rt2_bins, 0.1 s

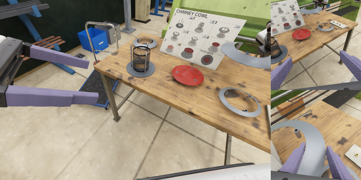R 467 -638 194, 19 -70 -69, -98 -5 -21, 56. L 348 79 298, 20 -83 -52, -95 -29 8, 128. Base. Camera 147 -11 475, 64 -8 -76, -13 -99 0

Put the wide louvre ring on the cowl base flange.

0 138 142 137 128 127 139 156 128 128 128 128 128 128 0 128 128 128
